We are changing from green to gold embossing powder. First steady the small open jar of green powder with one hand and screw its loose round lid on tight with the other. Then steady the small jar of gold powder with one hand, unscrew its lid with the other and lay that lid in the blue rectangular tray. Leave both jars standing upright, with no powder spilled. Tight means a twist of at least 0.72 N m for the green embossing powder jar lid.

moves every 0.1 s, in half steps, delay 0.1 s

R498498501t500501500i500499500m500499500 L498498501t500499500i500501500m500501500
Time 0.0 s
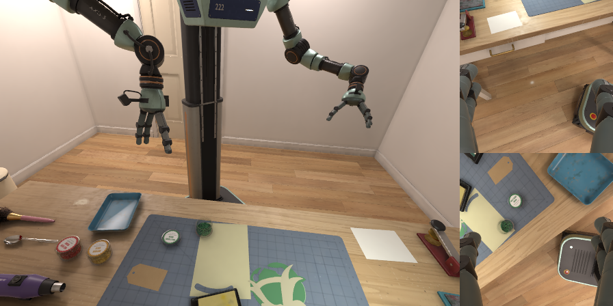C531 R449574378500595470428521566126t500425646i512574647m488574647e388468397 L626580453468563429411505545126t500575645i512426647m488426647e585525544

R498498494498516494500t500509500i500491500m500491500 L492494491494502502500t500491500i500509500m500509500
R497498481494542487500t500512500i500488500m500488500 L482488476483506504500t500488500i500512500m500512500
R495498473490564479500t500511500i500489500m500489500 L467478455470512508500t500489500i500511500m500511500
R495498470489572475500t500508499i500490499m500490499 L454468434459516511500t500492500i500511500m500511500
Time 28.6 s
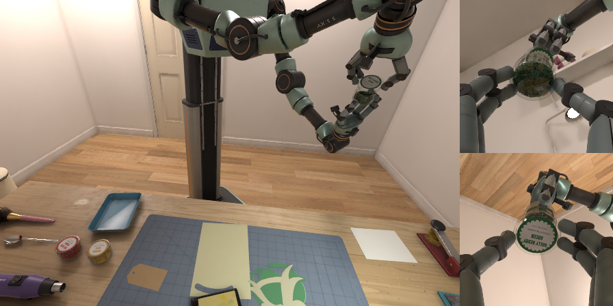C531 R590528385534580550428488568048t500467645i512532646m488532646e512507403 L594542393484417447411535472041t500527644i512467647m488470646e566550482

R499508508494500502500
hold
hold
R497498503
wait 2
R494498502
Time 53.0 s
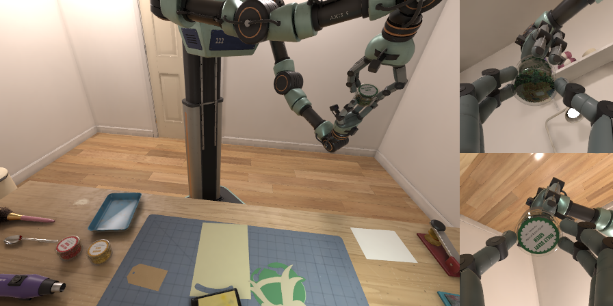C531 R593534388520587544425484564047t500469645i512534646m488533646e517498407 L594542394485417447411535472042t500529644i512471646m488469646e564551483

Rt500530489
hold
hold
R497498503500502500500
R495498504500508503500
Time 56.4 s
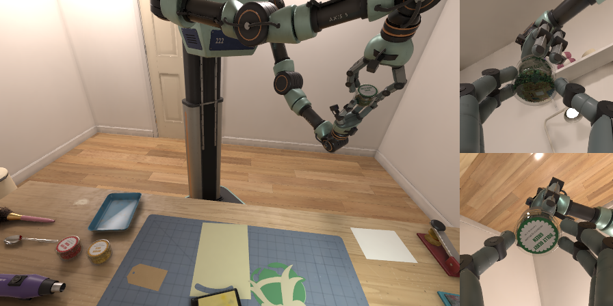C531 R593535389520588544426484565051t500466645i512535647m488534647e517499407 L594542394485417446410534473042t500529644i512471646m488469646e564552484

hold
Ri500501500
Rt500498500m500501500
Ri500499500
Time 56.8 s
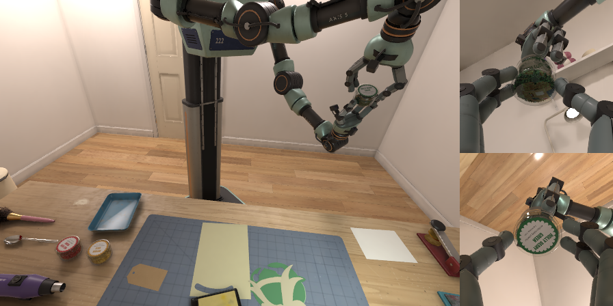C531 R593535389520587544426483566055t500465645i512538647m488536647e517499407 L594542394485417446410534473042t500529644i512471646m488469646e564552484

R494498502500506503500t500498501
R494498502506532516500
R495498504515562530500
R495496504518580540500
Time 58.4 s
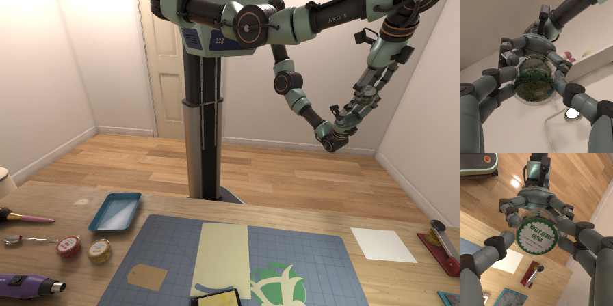C531 R592535389520588544579459546049t500467645i512533646m488532646e516501407 L594542394485417446410534473042t500529644i512471646m488469646e564552484

Rt500533488i500474493m500474493
hold
hold
hold
R495496504498492494500
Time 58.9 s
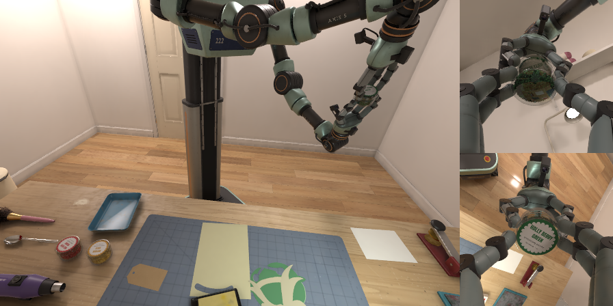C531 R592535389520588544579459546047t500468645i512532646m488532646e516501407 L594542394485417447410534473042t500529644i512471646m488469646e564552484

R494494505497482490500
R492494506497478490500
R495494507495480491500
R495496507498488494500
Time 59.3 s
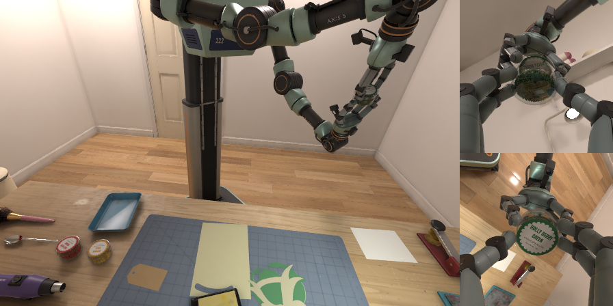C531 R592534389520587544570456556047t500468645i512532646m488532646e516501408 L594542394485417447410534472042t500529644i512471646m488469646e564552484

hold
hold
R495496504500500500500
hold
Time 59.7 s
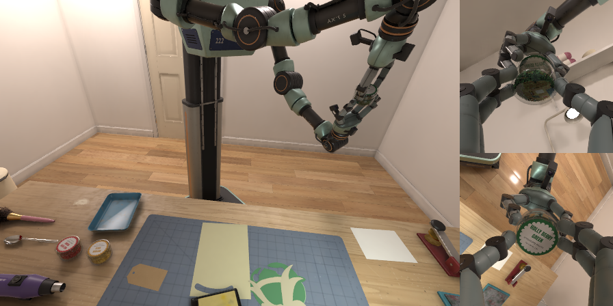C531 R592534389520587544567455559047t500468645i512532646m488532646e516502408 L594542394485417447410534472042t500529644i512471646m488469646e564552484

hold
R497498505
hold
hold
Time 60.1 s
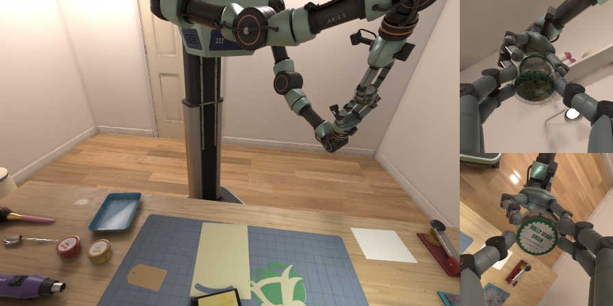C531 R592534389520587544567455559047t500468645i512532646m488532646e516502408 L594542394485417447410534472042t500529644i512471646m488469646e564552484

hold
hold
hold
R495498504496486493500
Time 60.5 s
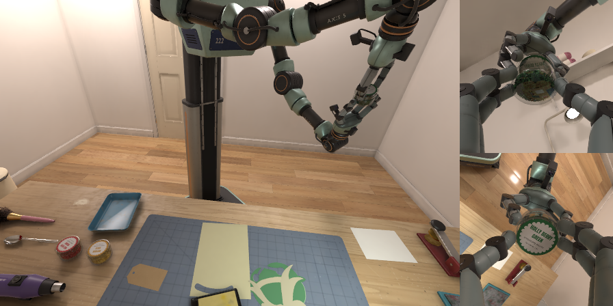C531 R592534389520588544567455559047t500468645i512532646m488532646e516502408 L594542394485417447410534472042t500529644i512471646m488469646e564552484

R497498503494474487500
R497498503494470484500
R498496501493468482500
R498498501493468485500
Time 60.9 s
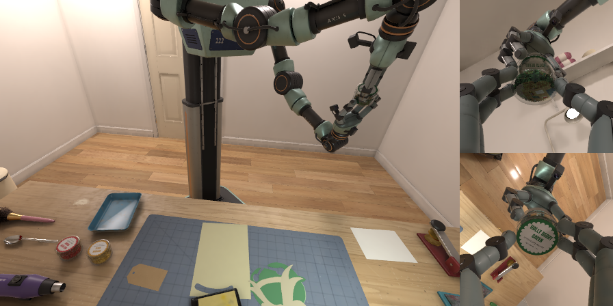C531 R592534389520587544554452570047t500468645i512532646m488532646e516501408 L594542394485417447410534472042t500529644i512471646m488469646e564552484

R497498500493468485500
R496496501493468482500
R496496501493468482500
R497496503491468484500
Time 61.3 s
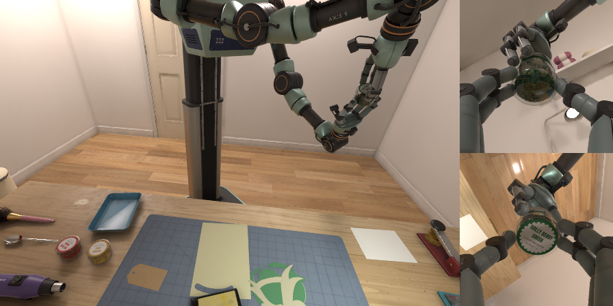C531 R592534388520587544526452584047t500468645i512532646m488532646e516500407 L594542394485417446410534473042t500529644i512471646m488469646e564552484

R497496503491470484500
R497496503494470484500
R497496503494468484500
R497496503491468484500
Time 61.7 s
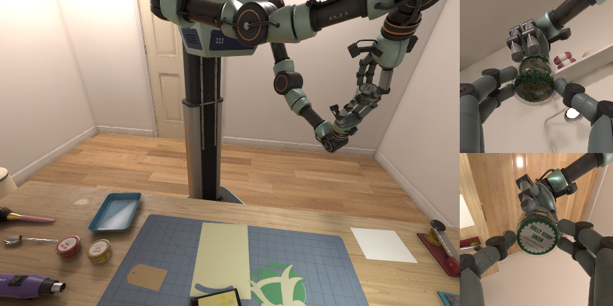C531 R592533388520587545499455589047t500468645i512532646m488532646e516499407 L594542394485417447410534472042t500529644i512471646m488469646e564552484

R495498504491470484500
R495498504493470485500
R496498501493468485500
R496498501494470484500
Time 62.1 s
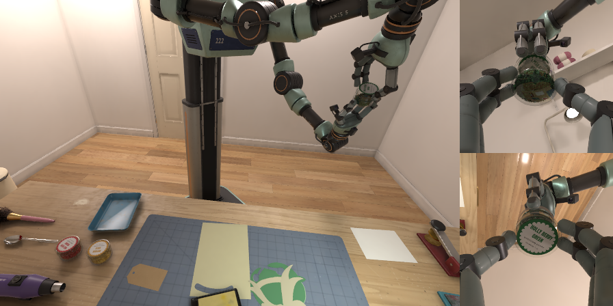C531 R592533388520588544473462588047t500468645i512532646m488532646e516499407 L594542394485417446410534473042t500529644i512471646m488469646e564552484

R495498504494470484500
R495498504491468484500
R495498504491470484500
R495498504494470484500
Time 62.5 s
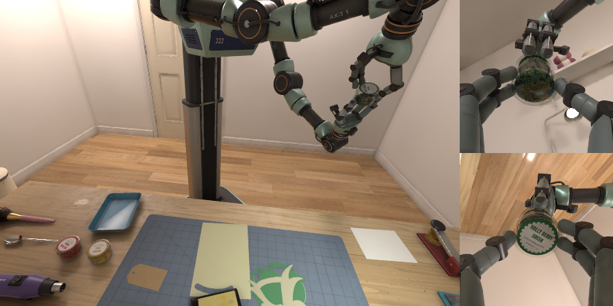C531 R592533388520588544448471580047t500468645i512532646m488532646e516498407 L594542394485417446410534473042t500529644i512471646m488469646e564552484

R495498504494470484500
R496498501491470484500
R497498503493472485500
R495498504495482491500
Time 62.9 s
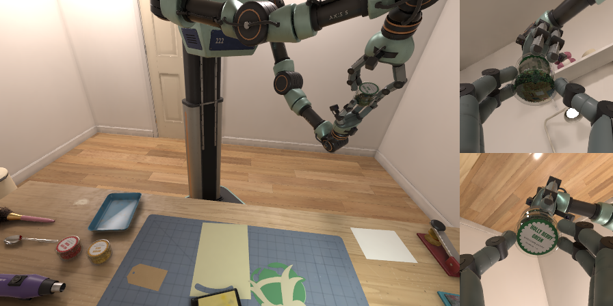C531 R592533388520587544428483567047t500468645i512532646m488532646e516499407 L594542394485417446410534473042t500529644i512471646m488469646e564552484

hold
hold
hold
hold
R498500504
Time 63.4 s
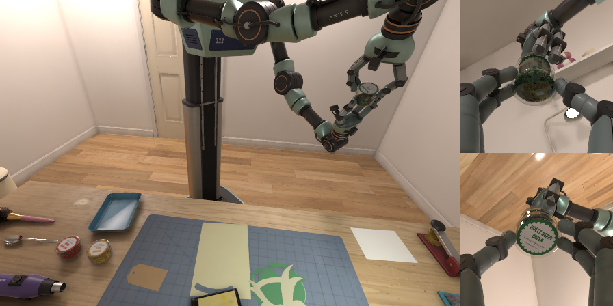C531 R592533388520588544424485564047t500468645i512532646m488532646e516499407 L594542394485417446410534473042t500529644i512471646m488469646e564552484

R497504505
R497504505
R497504505501502502500
R497500505503506503500
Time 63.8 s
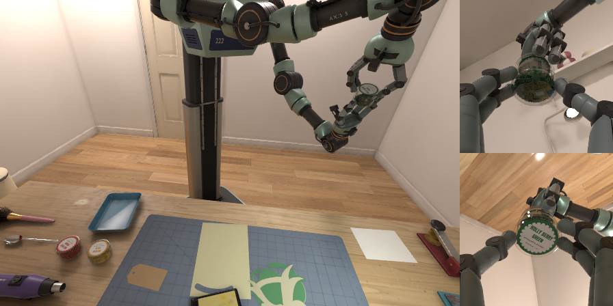C531 R593534388520588544424485564047t500468645i512532646m488532646e517499407 L594543394485417446410534473042t500529644i512471646m488469646e564552484

R495500504502514506500
R495502504505520509500
R497502505506526513500
R497498503507532515500
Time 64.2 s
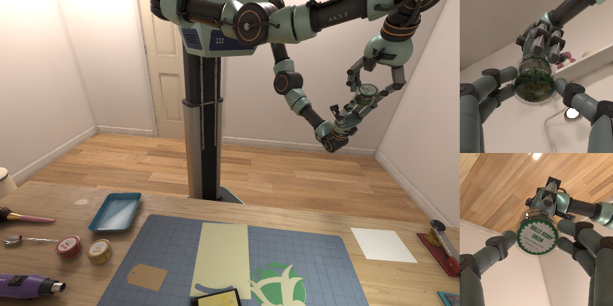C531 R593534388520587544433479571047t500468645i512532646m488532646e517500407 L594542394485417447410534473042t500529644i512471646m488469646e564552484

R495498504507536518500
R495500504508536519500
R497500505510536518500
R497500505509536516500
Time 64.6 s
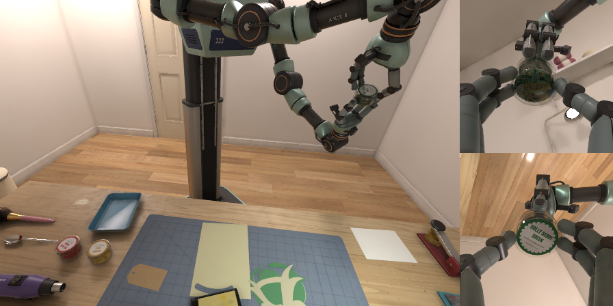C531 R593535389520588544458467584047t500468645i512532646m488532646e517500407 L594542394485417447410534473042t500529644i512471646m488469646e564552484

R497502505507536518500
R497502505508536519500
R497500505508536519500
R497500505508536519500
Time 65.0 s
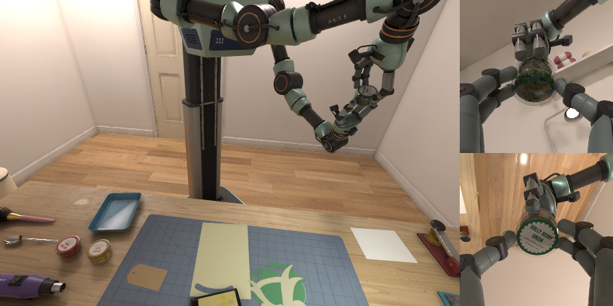C531 R593535389520588544488458590047t500468645i512532646m488532646e517501408 L594542394485417446410534473042t500529644i512471646m488469646e564552484

R497500505509536516500
R495500504509536516500
R495500504508536519500
R497502505508534519500
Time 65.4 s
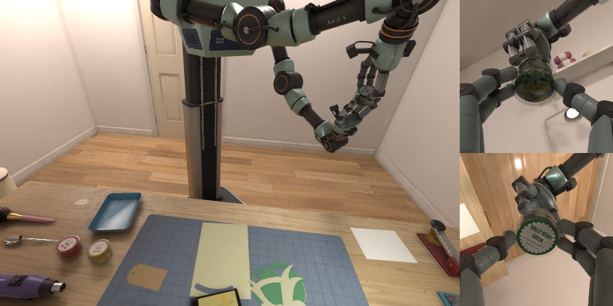C531 R592535389520587544518452586047t500468645i512532646m488532646e516501408 L594542394485417446410534473042t500529644i512471646m488469646e564552484

R497502505507534518500
R497500505509536516500
R497500505510536518500
R497500505508536519500
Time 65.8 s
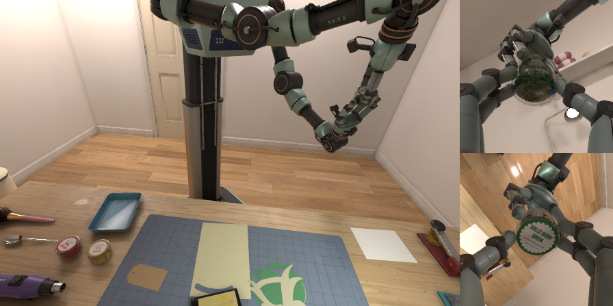C531 R592535389520587544547452574047t500468645i512532646m488532646e516501408 L594542394485417446410534473042t500529644i512471646m488469646e564552484

R497502505508536519500
R497502505507536518500
R497500505507536518500
R497500505508536519500
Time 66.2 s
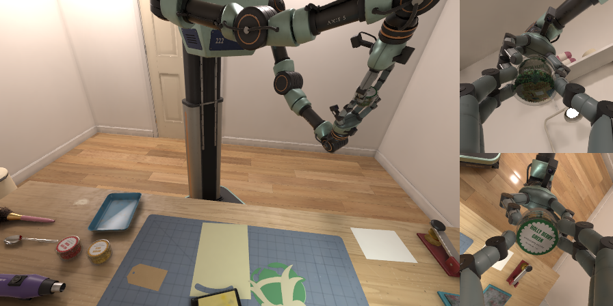C531 R592536389520588544571456555047t500468645i512532646m488532646e516501408 L594542394485417446410534473042t500529644i512471646m488469646e564552484

R497500505510536518500
R497500505510536518500
R497502505508536519500
R497500505507536518500
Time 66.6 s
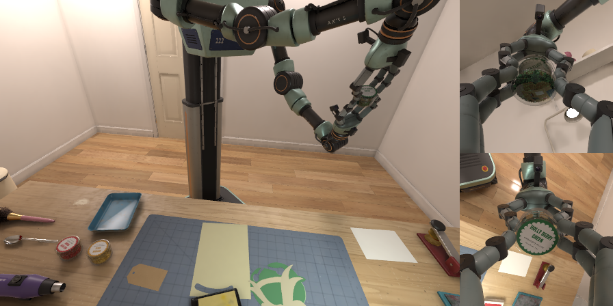C531 R592535389520587545589465530047t500468645i512532646m488532646e516501408 L594542394485417446410534473042t500529644i512471646m488469646e564552484

R497500505507536518500
R497502505508534519500
R497500505508536519500
R497500505508536519500
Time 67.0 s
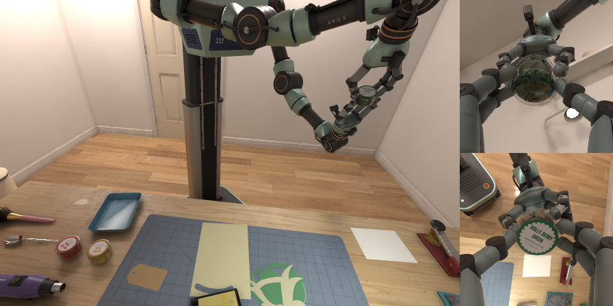C531 R592535389520588544597477503047t500468645i512532646m488532646e517501408 L594542394485417446410534473042t500529644i512471646m488469646e564552484

R497500505509536516500
R497500505509536516500
R497502505508534519500
R497500505508536519500
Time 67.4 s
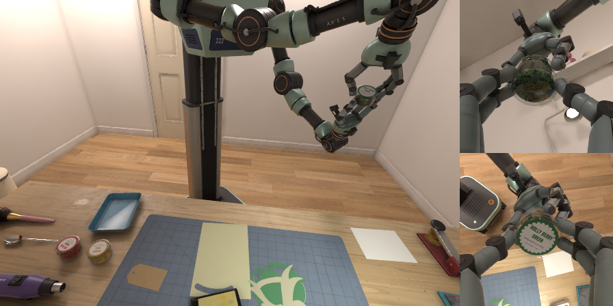C531 R592536389520587544596491475047t500468645i512532646m488532646e516502408 L594542394485417446410534473042t500529644i512471646m488469646e564552484

R497500505508536519500
R497500505508536519500
R497500505507536518500
R497500505509536516500
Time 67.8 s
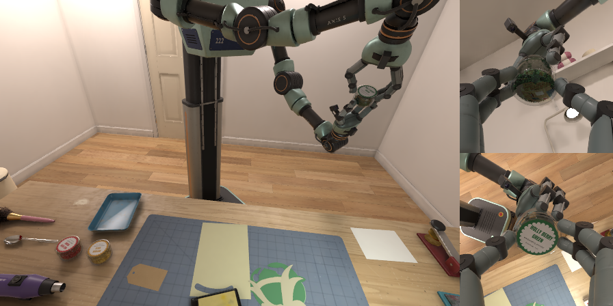C531 R592535389520588544586506449047t500468645i512532646m488532646e517502408 L594542394485417446410534473042t500529644i512471646m488469646e564552484

R497500505510536518500
R497502505508536519500
R497500505506526513500
R498500507502512506500
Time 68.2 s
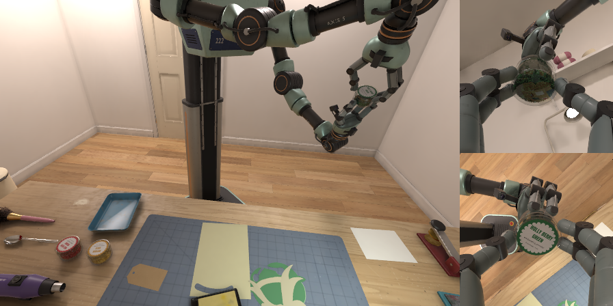C531 R592536389520587544570519431047t500468645i512532646m488532646e516502408 L594542394485417446410534473042t500529644i512471646m488469646e564552484

Rt500531489i500474492m500473492
hold
hold
hold
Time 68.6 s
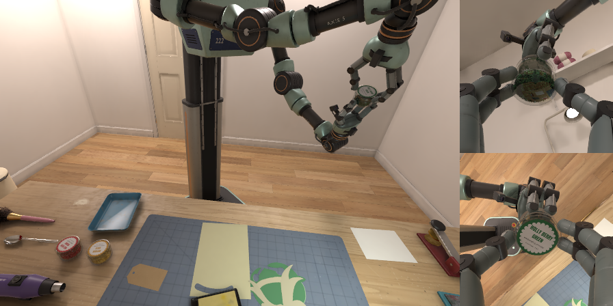C531 R592535390520588544565522427047t500468645i512532646m488532646e517502408 L594542394485417446410534473042t500529644i512471646m488469646e564552484

hold
R497500505504514507500
R497500505507528515500
R497500505508534519500
